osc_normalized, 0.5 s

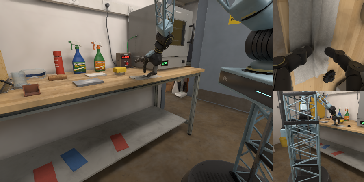R 525 -445 888, 38 -39 -84, 60 -59 54, 27, tips 0 -26 176, 30 125 157, 0 24 178, -30 125 157. Camera 494 541 1053, 11 -95 -30, -99 -11 0

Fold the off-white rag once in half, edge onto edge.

[0.027, -0.026, 0.285, 0.031, 0.086, 0.231, 0.19, 0.000, -0.110, 0.001, 0.000, 0.000, 0.000, 0.000, 0.110, 0.001, 0.000, 0.000, 0.000]
